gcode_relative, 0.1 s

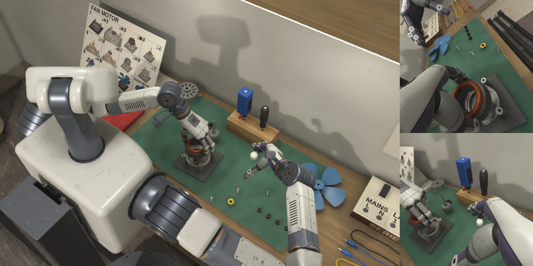R 458 -202 983, -24 66 -71, 94 34 0, 96, tips 15 -12 123, 21 106 124, 4 106 125, -13 107 122, -28 104 102. L 441 12 909, 0 1 -100, -10 100 1, 77, tips 16 -3 124, 24 -94 125, 6 -95 125, -10 -43 56, -22 -42 51. Base. Camera -198 -523 2085, 47 38 -80, 60 -80 -2

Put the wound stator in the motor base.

T2 G91 G1 X0.3 Y0.0 Z-0.5 A0.0 B0.0 C0.0 S61.8
